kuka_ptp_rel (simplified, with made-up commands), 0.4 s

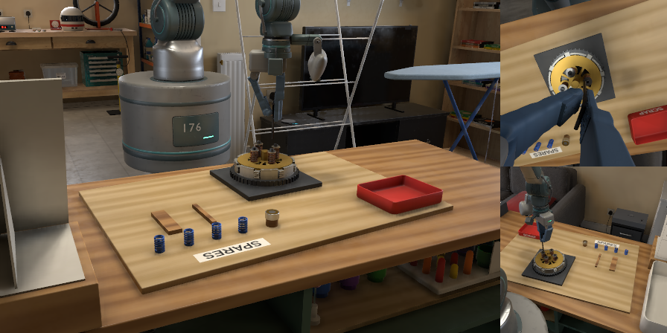R joints -7 28 119 0 33 40, 495 52 175, 0 0 -100, 55 84 0, 4. Torso joints 249. Base. Camera 1462 -563 431, -82 47 -32, 49 87 1

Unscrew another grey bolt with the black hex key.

PTP_REL {A1 -0.01, A2 0.03, A3 0.50, A4 -0.27, A5 -0.32, A6 48.58}
GRIP(0.0)
